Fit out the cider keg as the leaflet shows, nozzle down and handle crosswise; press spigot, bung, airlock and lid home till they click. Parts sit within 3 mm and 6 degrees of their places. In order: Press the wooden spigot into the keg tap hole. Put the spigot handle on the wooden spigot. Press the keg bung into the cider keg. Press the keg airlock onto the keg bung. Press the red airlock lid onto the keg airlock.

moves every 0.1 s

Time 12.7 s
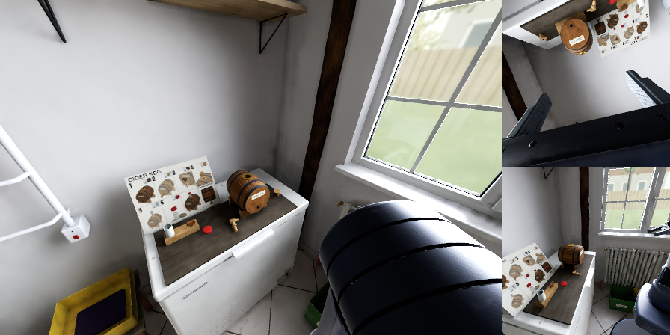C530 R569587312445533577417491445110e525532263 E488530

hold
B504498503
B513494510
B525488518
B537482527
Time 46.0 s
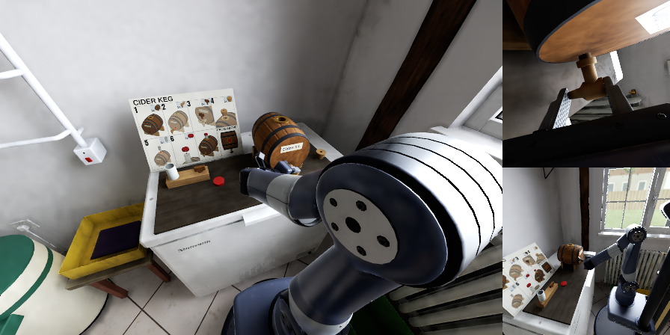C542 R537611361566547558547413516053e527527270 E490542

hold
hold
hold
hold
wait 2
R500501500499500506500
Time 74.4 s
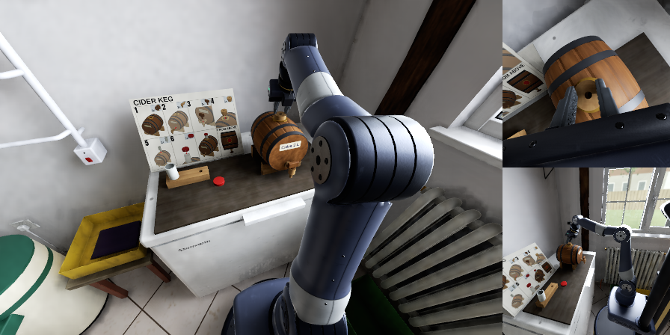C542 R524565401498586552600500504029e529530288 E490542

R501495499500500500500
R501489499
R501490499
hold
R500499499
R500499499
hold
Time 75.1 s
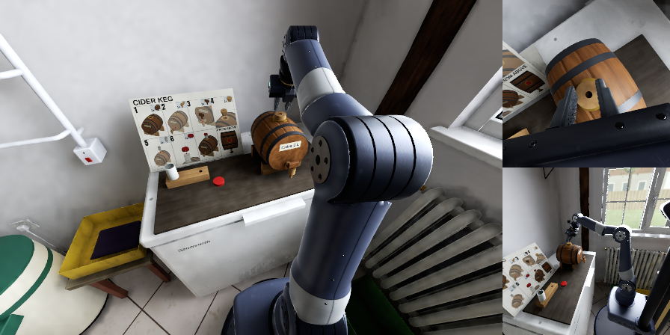C542 R524562401498586552600500504029e529530288 E490542

hold
R497491495500499500500
R491484490500498500500
R477486483499495500500
R463496480498492500500
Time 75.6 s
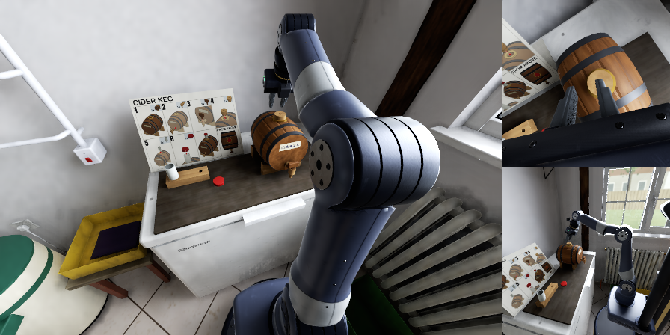C542 R517558395495586551600500509029e528530285 E490542

R455504479499490500500
R453510479499489500529
R453514480499489500500
R454516482499489500500
R454517482499489500500
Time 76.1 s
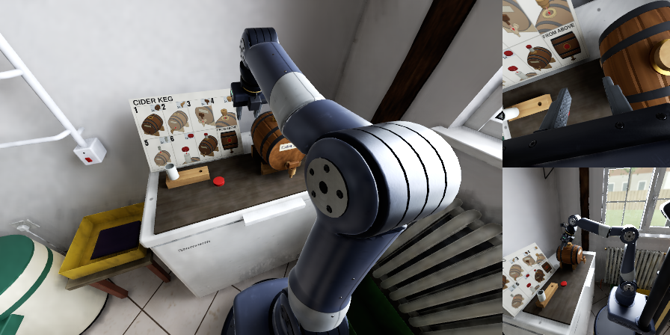C542 R491564385486587547596499529053e526528278 E490542

R454518482499490500500
R454518482499489501500
R454519482499489501500
R455519482500489501500
R455519482500489501500
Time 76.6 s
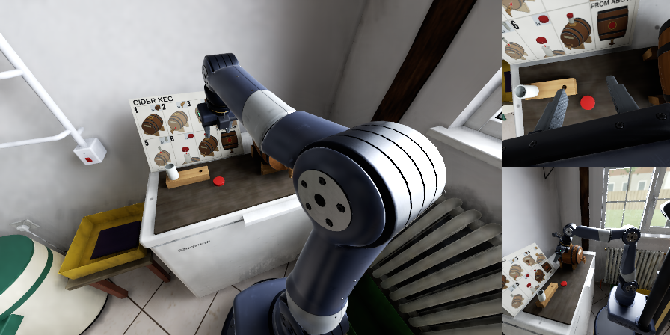C542 R465575375477587543588500548058e523528277 E490542

R454520482500489501500
R454520482500489501500
R455521483501489501500
R455522483501489501500
R457523485501490501500
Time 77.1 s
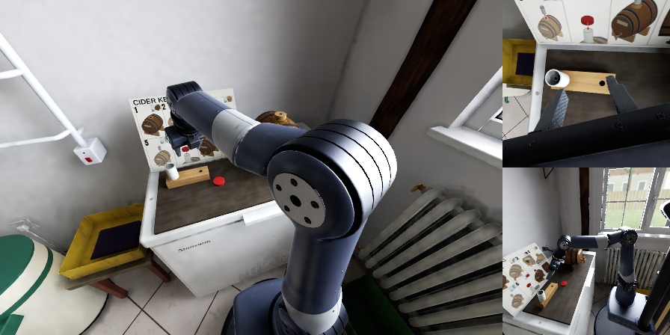C542 R440587366468587538576500564058e517529280 E490542

R460523487501490501500
R467522490501492501500
R474521494500494502500
R483517497500496501500
R491512499
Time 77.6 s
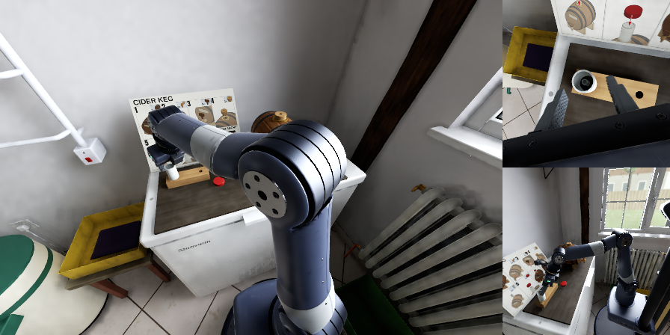C542 R425598362463586535568500573058e509532284 E490542

R496505500500499501500
R499501500
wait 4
R502499499
hold
R502499500
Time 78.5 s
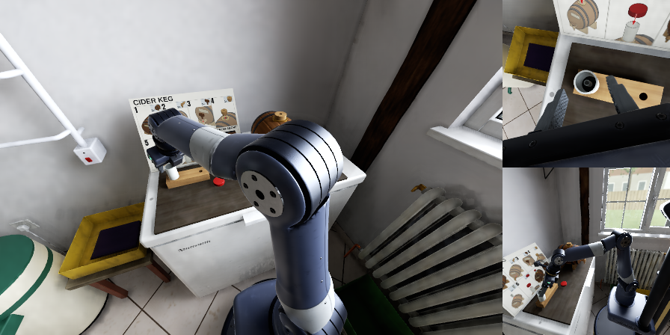C542 R425599362462586535568500573058e508532285 E490542

hold
hold
R498506502500500500494
R495514505
R494519507
R495518506
